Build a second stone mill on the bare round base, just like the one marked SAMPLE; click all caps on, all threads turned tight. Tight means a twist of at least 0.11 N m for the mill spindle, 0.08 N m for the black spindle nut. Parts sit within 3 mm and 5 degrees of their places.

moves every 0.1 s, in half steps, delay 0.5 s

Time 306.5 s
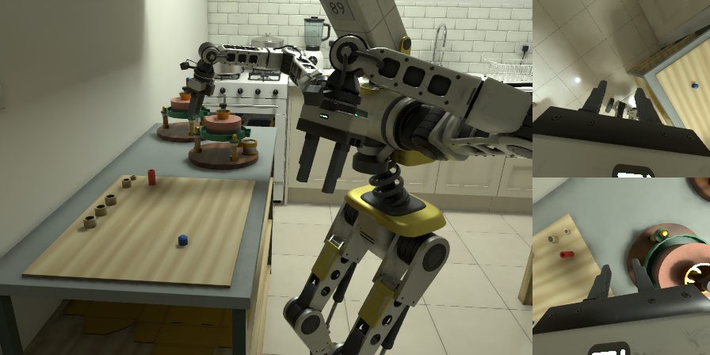C521 R434597628472595509530500595038e520551646 L519575423477595481436500577051e596543407

R456550416499498498500
R458552420
R464548430499498498500
R473542448e467526459
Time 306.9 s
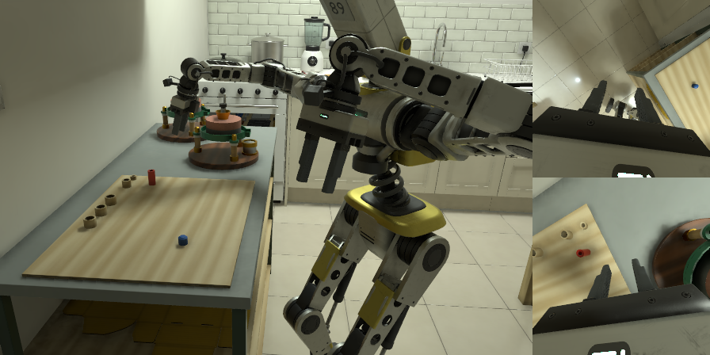C521 R424608610473596508528500596038e503562641 L519575423477595481436500577051e596543407

R483530468500498500500
R492520484
R495510493
R499504498
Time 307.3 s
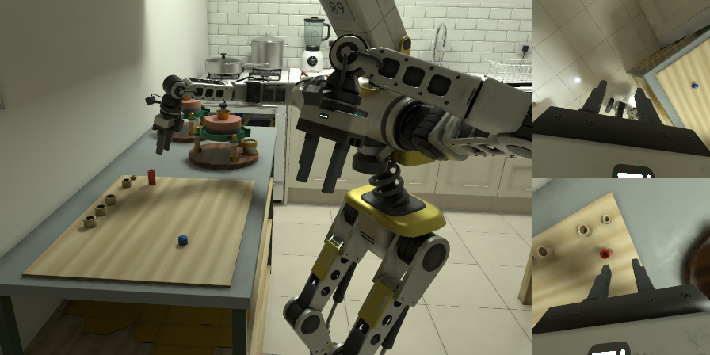C521 R414620592475596507527500596038e488576630 L519575423477595481436500577051e596543407

hold
hold
R500500500
R494504502
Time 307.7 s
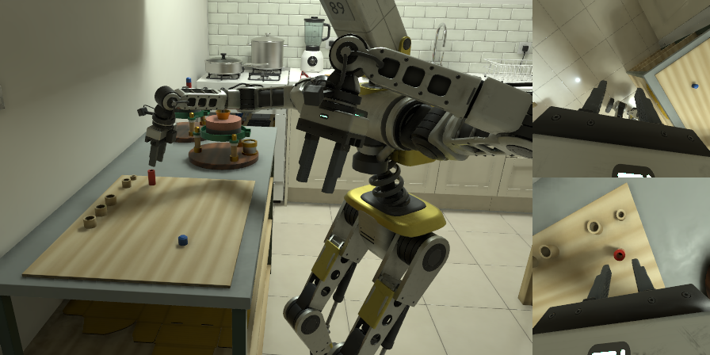C521 R411625586475597507526500597038e483581623 L519575423477595481436500577051e596542407

R483510505
R476518505
R478530504
R486534503
R494534502
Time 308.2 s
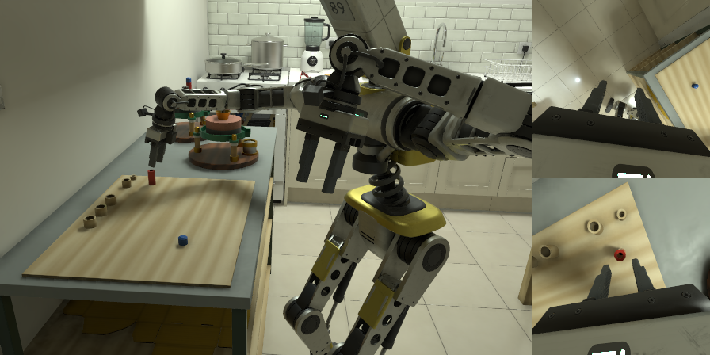C521 R411626586475597507526500597038e483581623 L519575423477595481436500577051e596542407

R498526501
R500518500498500501500
R500508500
hold
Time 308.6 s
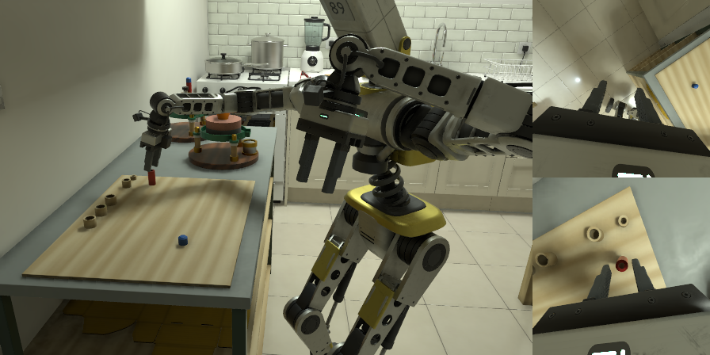C521 R406631586475597507526500597038e481583621 L519575423477595481436500577051e596542407

hold
R500500500500500500462
hold
hold
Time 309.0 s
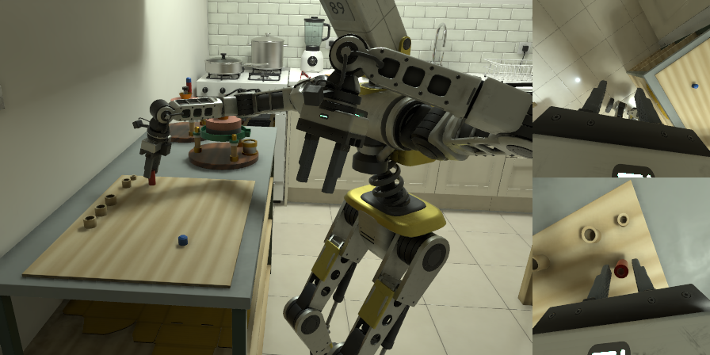C521 R406636587475597506526501597038e482584620 L519575423477595481436500577051e596542407

hold
hold
hold
R501480502
R504458509
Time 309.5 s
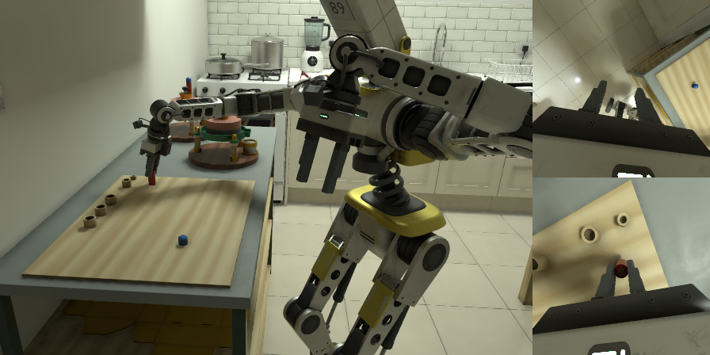C521 R406636587475597506526501597021e482584620 L519575423477595481436500577051e596542407

R508438531500506500500
R516430556500510500500
R522432577500514500500
R527440590500516500500
R532444593500518500500
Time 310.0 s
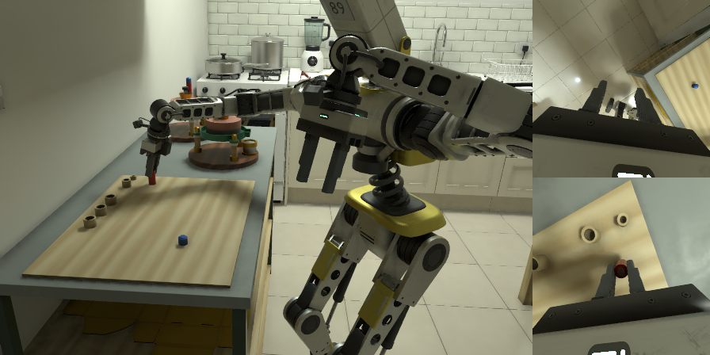C521 R406634587475597506526501597020e482584621 L519575423477595481436500577051e596542407

R536444591500518500500
R540444590499518498500
R543444588499518498500
R546444585500518500500
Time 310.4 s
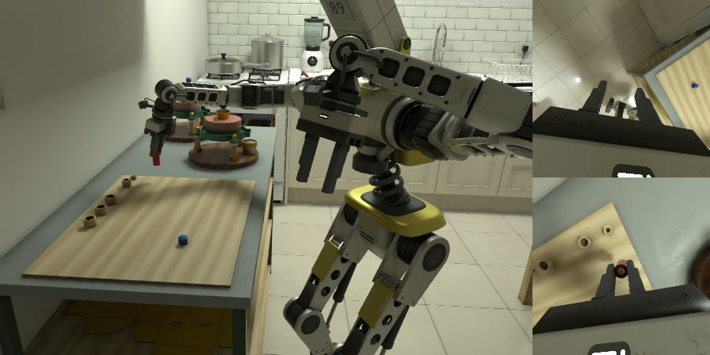C521 R409620598475596508532501595020e486577627 L519575423477595481436500577051e596542407

R552444583500518500500
R556444581500518500500
R558444580500518500500e557462520
R561446577500518500500e559474518
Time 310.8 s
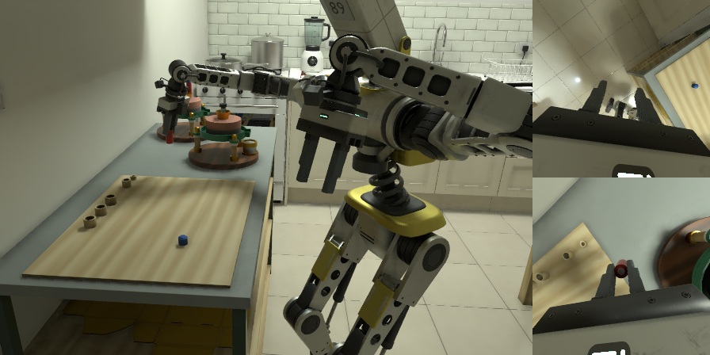C521 R417608618476597510545501590020e497568637 L519575423477595481436500577051e596542407

R564446574501516497500e559472513
R567446572501516497500e558470510
R570446569500518500500e557474508
R571448566500518500500e558480505
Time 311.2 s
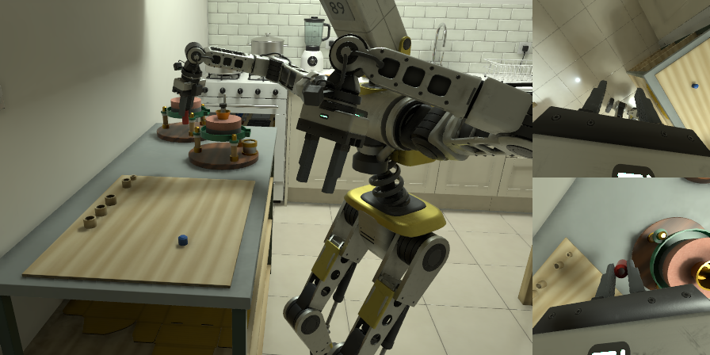C521 R428595636477596514556502583020e510557644 L519575423477595481436500577051e596542407

R572454562500516500500
R561466551500512500500
R546482540500510500500
R527498524
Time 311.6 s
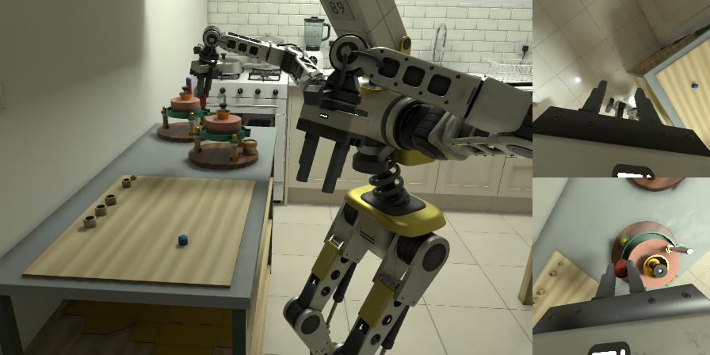C521 R442583652480597516566501575020e523550647 L519575423477595481436500577051e596542407

R511508511
R503506503501502497500
hold
R500500500500500500500
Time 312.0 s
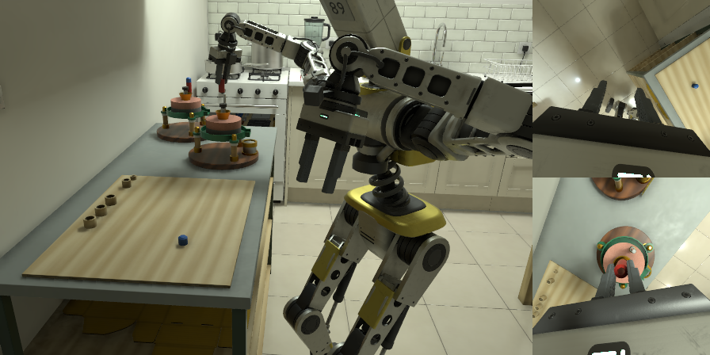C521 R459573666481596518575502566020e537546648 L519575423477595481436500577051e596543407

hold
R496500501
R489504511
R482510520
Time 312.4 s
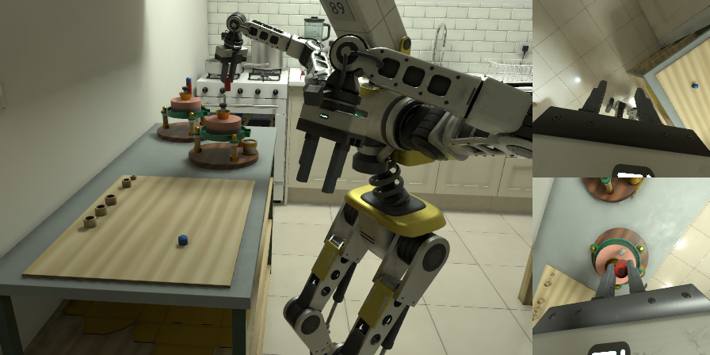C521 R461574669483597519577501564020e538546648 L519575423477595481436500577051e596543407

R484516519
R490518513
R496518506
R498516501
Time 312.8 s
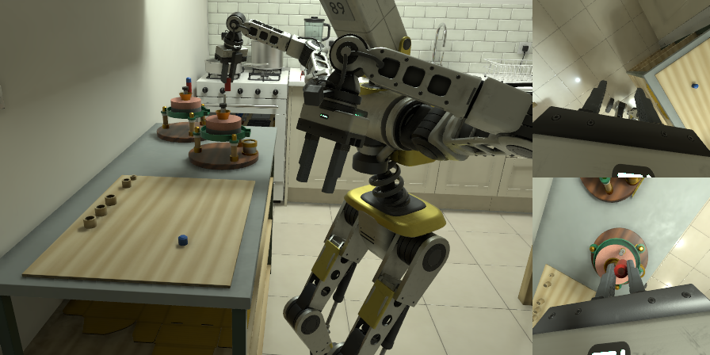C521 R461574669482597519577501564020e538546648 L519575423477595481436500577051e596543407

R500516500
R500512500
R500506500
hold
